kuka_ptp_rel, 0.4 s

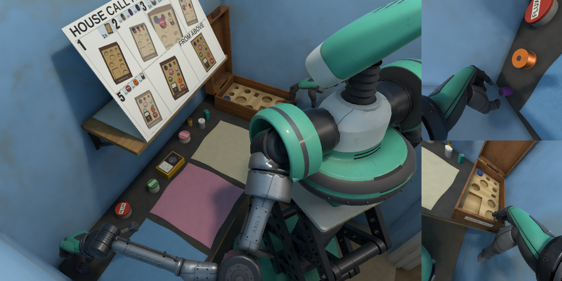R joints 0 32 -4 144 31 -89 12, 379 -181 114, -1 0 -100, 94 34 -1, 96, tips 15 -12 123, 21 106 124, 4 106 125, -13 107 122, -28 104 102. L joints -45 34 69 94 53 -47 -34, 144 780 72, -18 47 -86, -94 -35 1, 25, tips 15 -19 124, 15 -74 125, 6 -43 74, -10 -40 67, -22 -39 59. Torso joints 234. Base. Camera -273 527 912, 60 -26 -76, -42 -91 -3

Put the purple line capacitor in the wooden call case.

R: PTP_REL {A1 0.05, A2 0.00, A3 -0.06, A4 0.00, A5 -0.04, A6 -0.03, A7 0.03}
L: PTP_REL {A1 0.15, A2 0.28, A3 -0.21, A4 -1.41, A5 0.75, A6 0.75, A7 -1.12}
